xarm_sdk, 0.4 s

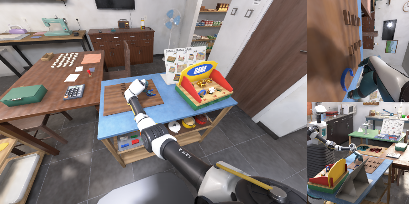R 731 -187 858, 17 -69 -70, 97 24 0, 57, tips 15 -3 124, 15 96 125, 6 43 74, -10 40 66, -21 39 59. Base. Head -17 41. Camera 118 -27 1375, 66 -22 -72, -30 -95 3
arm.set_servo_cartesian([731.0, -187.5, 858.2, -180.0, 45.2, 104.0])
arm.set_gripper_position(509)
arm.move_thumb(14.5, -2.7, 124.4)
arm.move_index(15.1, 96.2, 125.5)
arm.move_middle(6.0, 43.4, 73.9)
arm.move_ring(-9.7, 40.5, 66.0)
arm.move_little(-21.2, 39.2, 59.3)
base.move(0.0, 0.0, 0.0)
head.move(-17.3, 40.8)

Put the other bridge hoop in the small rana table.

arm.set_servo_cartesian([731.5, -190.7, 850.2, -180.0, 45.1, 104.5])
arm.set_gripper_position(507)
arm.move_middle(6.0, 43.4, 74.1)
arm.move_ring(-9.7, 40.2, 65.4)
arm.move_little(-20.9, 39.2, 58.9)
base.move(0.0, -0.2, 0.0)
